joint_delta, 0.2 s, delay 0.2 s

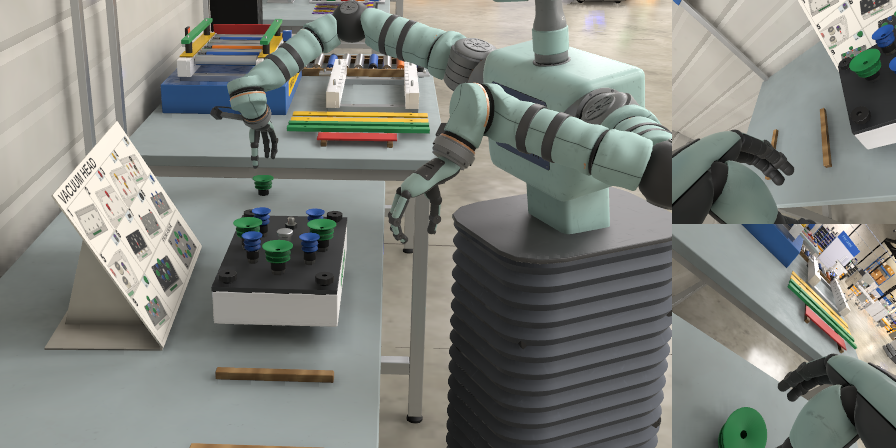R joints 101 81 -118 83 -124 111 -66, 446 -534 87, 0 0 -100, -69 -73 0, 65, tips 13 1 105, 20 78 106, 5 78 106. L joints 62 86 -35 128 99 -102 99, 472 288 218, 0 0 -100, -99 -17 0, 43, tips 13 -11 104, 20 -67 105, 5 -67 105. Torso joints 218. Base. Camera 1085 1460 750, -35 -86 -37, -92 38 0

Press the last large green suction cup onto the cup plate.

R456483514489512463530488t500508500i500493500m500492500 L500499500500500500500501t500500500i500500500m500500500 B500500500
